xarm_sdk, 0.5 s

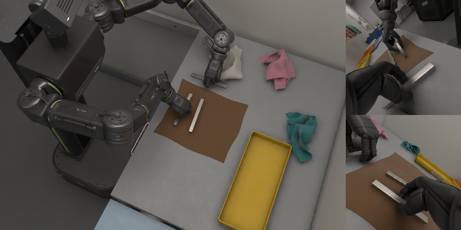R 471 109 864, 0 14 -99, 100 -2 0, 11, tips 12 27 105, 20 50 105, 5 50 105, -9 36 47, -18 35 43. L 514 282 863, 0 0 -100, -2 100 0, 26, tips 13 -20 105, 20 -59 105, 5 -59 105, -8 -34 55, -18 -33 50. Base. Camera 739 -562 2172, -20 42 -88, 91 41 -1
right.set_servo_cartesian([471.1, 108.7, 863.8, 179.9, -7.9, 89.0])
right.set_gripper_position(113)
right.move_thumb(12.3, 26.7, 104.7)
right.move_index(20.0, 49.9, 105.0)
right.move_middle(5.3, 50.1, 104.8)
right.move_ring(-8.8, 36.0, 46.9)
right.move_little(-18.1, 34.8, 42.7)
left.set_servo_cartesian([513.6, 281.9, 862.5, -179.8, -0.2, -179.0])
left.set_gripper_position(278)
left.move_thumb(13.1, -19.9, 104.5)
left.move_index(19.8, -59.3, 105.1)
left.move_middle(5.4, -58.6, 105.1)
left.move_ring(-8.4, -34.3, 55.4)
left.move_little(-18.1, -33.0, 49.9)
base.move(0.0, 0.0, 0.0)

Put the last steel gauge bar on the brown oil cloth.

right.set_servo_cartesian([471.2, 108.6, 863.7, 179.9, -7.9, 89.0])
right.set_gripper_position(307)
right.move_thumb(12.1, 15.8, 103.8)
right.move_index(20.0, 61.5, 104.9)
right.move_middle(5.3, 61.6, 104.8)
right.move_ring(-8.8, 35.0, 47.9)
right.move_little(-17.1, 32.8, 44.7)
left.set_servo_cartesian([513.7, 282.0, 862.4, -179.8, -0.2, -179.0])
left.set_gripper_position(127)
left.move_thumb(12.2, -27.1, 104.6)
left.move_index(19.8, -51.9, 105.1)
left.move_middle(5.4, -49.3, 105.2)
left.move_little(-17.5, -33.1, 49.5)
base.move(-0.1, 0.0, 0.0)
